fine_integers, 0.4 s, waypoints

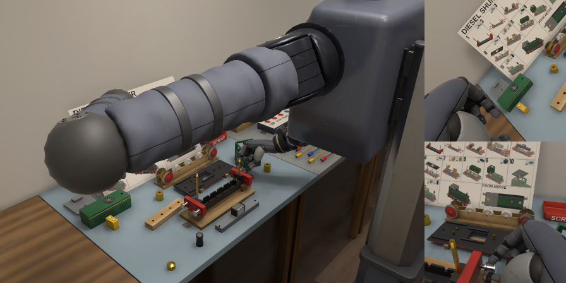R 420 -144 60, 19 61 -77, 98 -8 17, 2, tips 15 34 124, 16 58 126, 7 44 67, -10 42 59, -22 40 54. L 439 299 261, 0 0 -100, -94 34 0, 14, tips 16 -26 125, 15 -67 126, 7 -43 74, -10 -40 66, -22 -39 59. Base. Camera -257 766 774, 58 -66 -48, -75 -66 0
41957,-14435,5952,-19262,-18776,-8467,188,1494,3404,12417,1577,5770,12573,681,4415,6703,-989,4186,5947,-2181,4009,5405,43949,29926,26149,18081,-25670,-18,1374,1551,-2632,12485,1538,-6699,12570,670,-4312,7370,-978,-4006,6593,-2165,-3944,5921,0,0,0

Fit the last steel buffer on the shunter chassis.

41991,-13472,5915,-19261,-18775,-8472,35,1534,3833,12308,1600,5326,12447,679,4415,6715,-992,4190,5948,-2157,4008,5415,43949,29940,26148,18081,-25670,-12,1371,1547,-2619,12480,1513,-6732,12568,667,-4320,7389,-983,-4058,6539,-2148,-3999,5873,-1,-1,-3
